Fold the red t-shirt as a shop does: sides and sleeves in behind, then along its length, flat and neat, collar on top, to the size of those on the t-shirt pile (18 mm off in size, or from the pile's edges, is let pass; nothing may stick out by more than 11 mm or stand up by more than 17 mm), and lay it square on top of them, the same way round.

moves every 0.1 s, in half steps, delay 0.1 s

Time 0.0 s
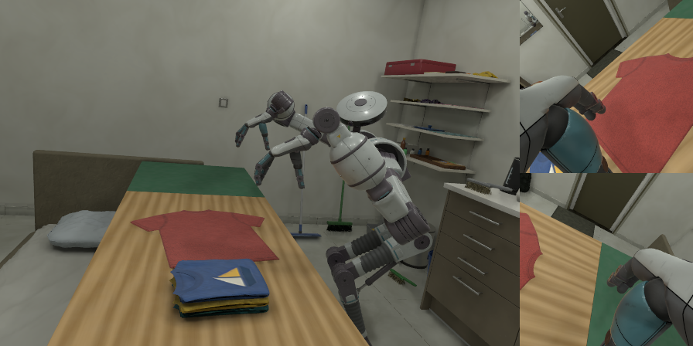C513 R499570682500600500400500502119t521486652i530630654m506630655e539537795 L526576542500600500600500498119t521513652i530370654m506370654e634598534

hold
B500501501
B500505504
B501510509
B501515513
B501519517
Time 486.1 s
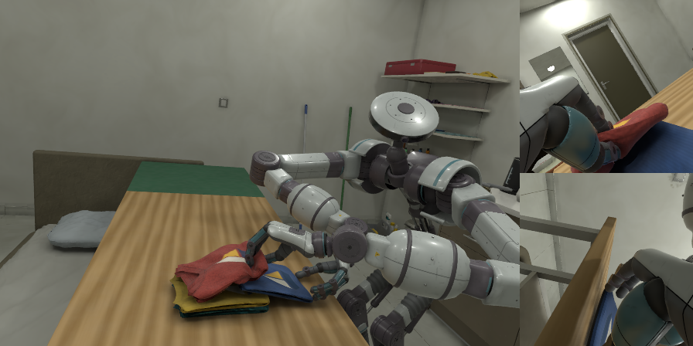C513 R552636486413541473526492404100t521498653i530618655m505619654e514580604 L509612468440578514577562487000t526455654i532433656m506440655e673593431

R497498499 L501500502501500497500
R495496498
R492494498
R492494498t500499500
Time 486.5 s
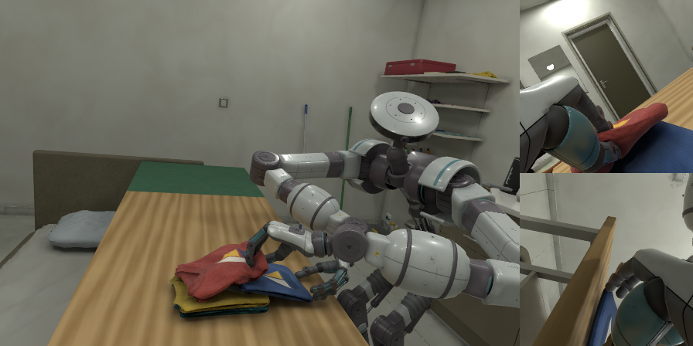C513 R551635486413541473526492404100t522498653i530618654m505619654e513580604 L509612468440579514578561487000t526455654i532433656m506440655e673593431

R492494498 L499500498499500498500
R492496498 L499500498501500497500
R492496498t499500500 L498498501
R492496498
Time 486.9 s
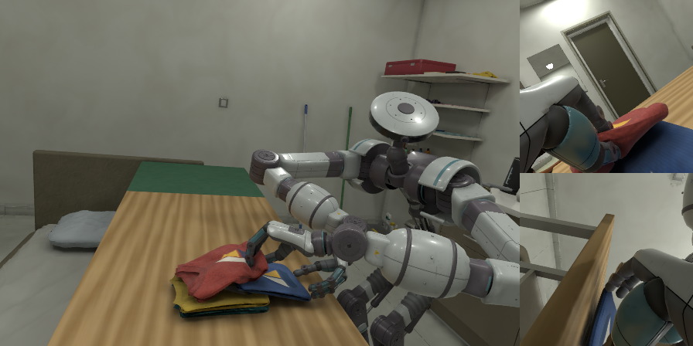C513 R550634486413541473526492404101t522497653i530618654m505619654e513579605 L509612468441580514579560487000t526455654i532433656m506440655e672593431

R492494498 L500500500499500498500
R490492499i500500501
R489492497t499501500 L500500500501500497500
R489492497 L500500500501500497500
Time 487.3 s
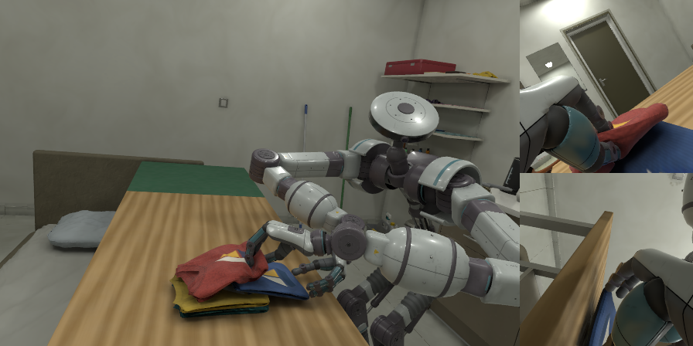C513 R548633485413541473526492404101t522497653i530618655m505619654e513578606 L509612468442580514579560487000t526455654i532433656m506440655e672593431

R491492496e500486500 L500500500501500497500
R491490496 L500500500
R491490496 L500500500501500497500
R489492497i500500499 L500500500
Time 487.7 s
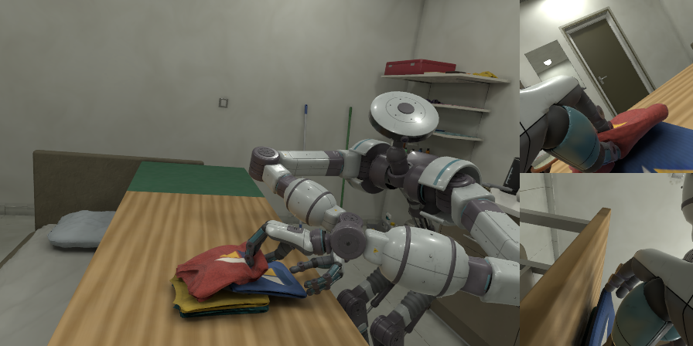C513 R546631485413541473526492404100t521498653i530618655m505619654e512575606 L509612468443581515580559488000t526455654i532433656m506440655e671592431

R489492497
R489492497 L500500500499500498500
R489492497 L500500500501500497500
R488494495 L500498500501500497500
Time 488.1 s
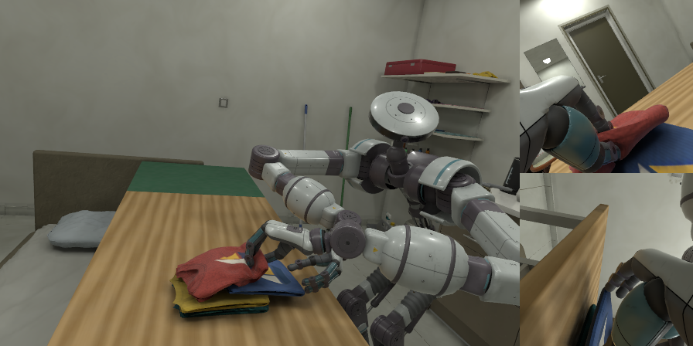C513 R545629484413541473526492404100t521498653i530618654m505619654e512574607 L509612468444582515581557488000t526455654i532433656m506440655e671592431

R488496495 L500498500501500497500
R488496495
R487496498 L500500500501502497500
R486496496
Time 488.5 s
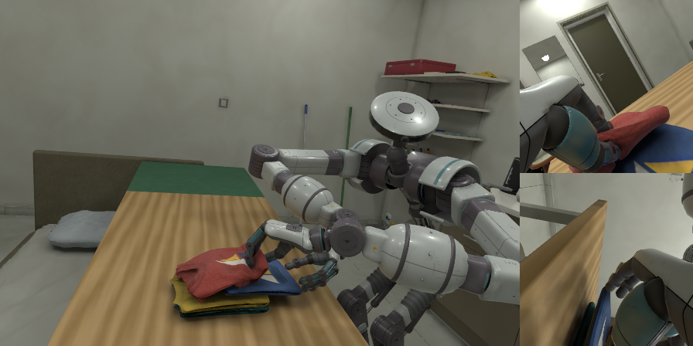C513 R542628483413541473526492404100t521498653i530618654m505619654e512574608 L509612468446583515582556488000t526455654i532433656m506440655e671592431

R486496496t501500501i500499501 L497500499501500497500
R486498496
R486500496e499492503 L498500501500500496500
R486500496m500499500 L500500500
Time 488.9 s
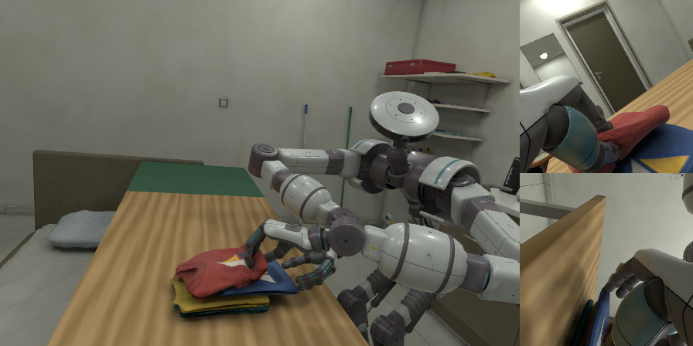C513 R540627483413541473526492404100t521497654i530618655m505619654e511573609 L509612468447583516583555488000t526455654i532433656m506440655e670591431

R486500496t500508501i500495500m500496500
R486500496t501518501i500489501m500493500 L499502498501500497500
R486500496t501525501i500485501m500492500
R487500498t500493498i500506499m500504500 L498502501501500497500
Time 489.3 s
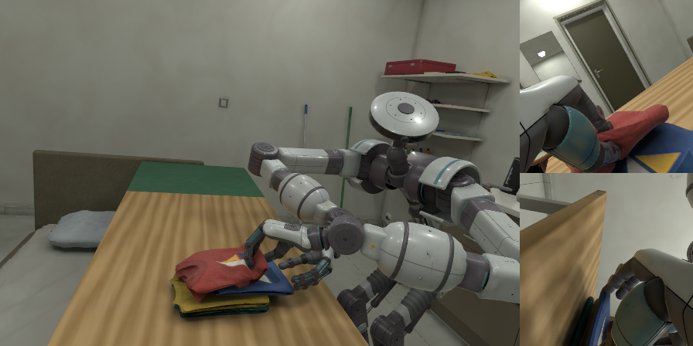C513 R537627482413541473526492404088t521504655i530612655m506615654e511572610 L509612468449585516584553488000t526455654i532433656m506440655e669591431

R489502497t500482497 L500502500500500496500
R489502497t500479497 L500500500e497492499
R488500495t500489498 L500498500501500497500e497490499
R488500495t500494499 L497500499501500497500
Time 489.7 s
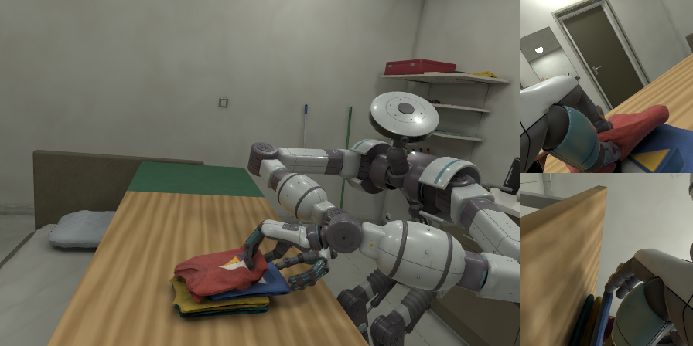C513 R535627481413541473526492404100t521497653i530617655m505618654e511572611 L509613468451586516585551488000t526455654i532433656m506440655e668590431

R489500497t500500501 L497502499500500496500
R489500497t500503501
R487500498t500505501 L500500500501500497500
R489500497t500505501 L500500500502500496500
